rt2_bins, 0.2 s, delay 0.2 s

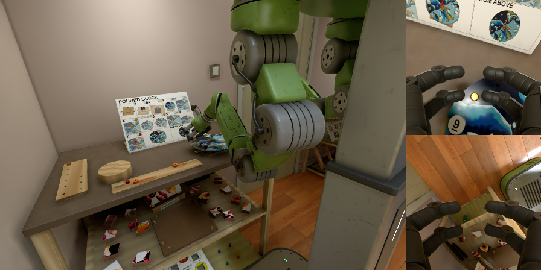R 369 -415 848, 0 0 -100, -86 51 0, 30, tips 18 -23 131, 18 23 131, -18 23 131, -18 -23 131. L 528 167 907, 69 20 -70, 28 -96 0, 22, tips 18 19 131, 18 -19 130, -18 -19 131, -18 19 130. Base. Camera -230 537 1211, 81 -47 -34, -51 -86 -5

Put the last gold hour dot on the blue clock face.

0 128 128 128 128 128 128 195 128 128 128 128 128 128 128 128 128 128 128 128 139 163 127 125 141 138 210 128 128 128 128 128 128 128 128 128 128 128 128 128 128 128
